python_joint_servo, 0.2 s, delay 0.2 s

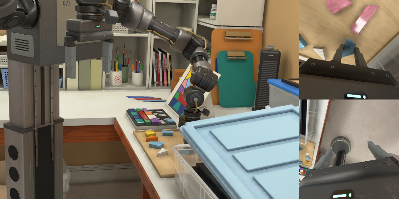R joints 134 39 -128 102 -75 30 146, 512 -348 468, 0 0 -100, 0 -100 0, 110. L joints 57 44 -88 98 -70 -26 26, 430 308 60, 0 -1 -100, 92 -40 1, 34. Torso joints 880. Base. Camera 1233 -1107 673, -56 79 -25, 81 59 5
right.servo_j([2.331, 0.683, -2.239, 1.784, -1.316, 0.524, 2.543])
right.gripper.move(0.110)
left.servo_j([0.995, 0.771, -1.544, 1.716, -1.227, -0.453, 0.451])
left.gripper.move(0.034)
torso.move(0.880)
base.move(0.000, 0.000, 0.000)

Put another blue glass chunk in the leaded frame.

right.servo_j([2.333, 0.684, -2.238, 1.788, -1.316, 0.523, 2.547])
left.servo_j([0.972, 0.993, -1.568, 1.925, -1.190, -0.467, 0.115])
left.gripper.move(0.000)
